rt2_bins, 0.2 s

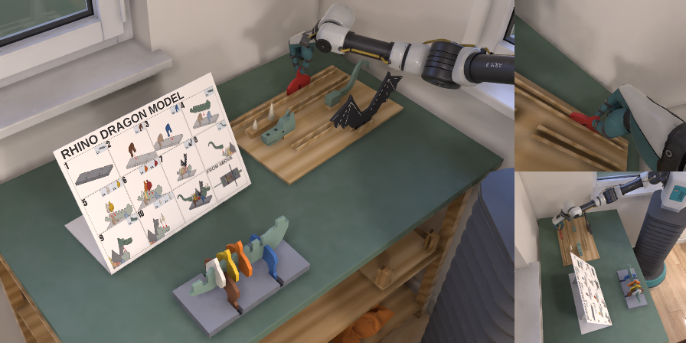R 415 -758 93, 0 0 -100, 61 -79 -1, 0, tips 15 35 124, 16 55 126, 7 44 71, -10 41 63, -21 39 57. Base. Camera 719 743 1152, -9 -71 -70, -99 10 3

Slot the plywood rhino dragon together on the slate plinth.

0 128 128 136 128 128 128 255 128 128 128 128 128 128 128 128 128 128 128 128 128 128 128 128 128 128
